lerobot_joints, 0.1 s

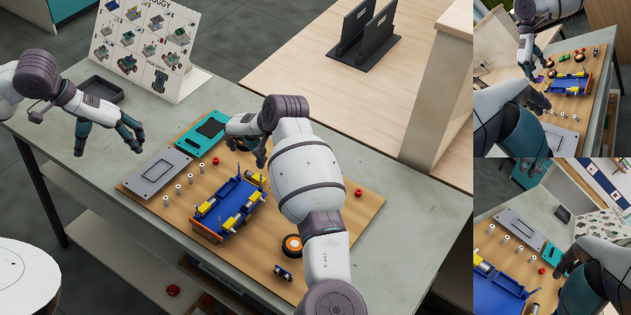R joints 132 27 -76 77 105 -69 -41, 882 25 911, 16 1 -99, 4 100 2, 47, tips 21 12 154, 22 104 155, 8 54 93. L joints 130 71 -61 121 100 -78 8, 638 261 984, 0 1 -100, -71 70 0, 119, tips 21 14 152, 30 -130 154, 6 -130 154. Torso joints 198. Base. Camera 111 -545 1905, 54 42 -72, 61 -79 0
{"right_j1.pos": 132.1, "right_j2.pos": 27.3, "right_j3.pos": -76.5, "right_j4.pos": 77.4, "right_j5.pos": 105.2, "right_j6.pos": -69.1, "right_j7.pos": -41.4, "right_grip.pos": 39, "right_thumb_x.pos": 21.4, "right_thumb_y.pos": 11.9, "right_thumb_z.pos": 153.5, "right_index_x.pos": 21.6, "right_index_y.pos": 104.0, "right_index_z.pos": 155.0, "right_middle_x.pos": 8.4, "right_middle_y.pos": 54.1, "right_middle_z.pos": 93.1, "left_j1.pos": 129.7, "left_j2.pos": 71.2, "left_j3.pos": -60.8, "left_j4.pos": 121.2, "left_j5.pos": 99.9, "left_j6.pos": -77.8, "left_j7.pos": 7.9, "left_grip.pos": 100, "left_thumb_x.pos": 21.5, "left_thumb_y.pos": 13.7, "left_thumb_z.pos": 151.9, "left_index_x.pos": 29.9, "left_index_y.pos": -129.6, "left_index_z.pos": 153.6, "left_middle_x.pos": 5.8, "left_middle_y.pos": -130.1, "left_middle_z.pos": 154.5, "t1.pos": 197.7, "forward.pos": 0.0, "left.pos": 0.0, "turn_left.pos": 0.0}

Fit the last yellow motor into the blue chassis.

{"right_j1.pos": 130.6, "right_j2.pos": 26.3, "right_j3.pos": -77.0, "right_j4.pos": 74.4, "right_j5.pos": 103.6, "right_j6.pos": -67.3, "right_j7.pos": -45.9, "right_grip.pos": 39, "right_thumb_x.pos": 21.6, "right_thumb_y.pos": 12.3, "right_thumb_z.pos": 153.5, "right_index_x.pos": 21.7, "right_index_y.pos": 103.5, "right_index_z.pos": 155.0, "right_middle_x.pos": 8.4, "right_middle_y.pos": 54.1, "right_middle_z.pos": 93.3, "left_j1.pos": 129.7, "left_j2.pos": 71.2, "left_j3.pos": -60.7, "left_j4.pos": 121.2, "left_j5.pos": 100.0, "left_j6.pos": -77.8, "left_j7.pos": 7.9, "left_grip.pos": 100, "left_thumb_x.pos": 21.5, "left_thumb_y.pos": 13.7, "left_thumb_z.pos": 151.9, "left_index_x.pos": 29.9, "left_index_y.pos": -129.6, "left_index_z.pos": 153.6, "left_middle_x.pos": 5.8, "left_middle_y.pos": -130.1, "left_middle_z.pos": 154.5, "t1.pos": 197.3, "forward.pos": 0.0, "left.pos": -0.1, "turn_left.pos": 0.0}
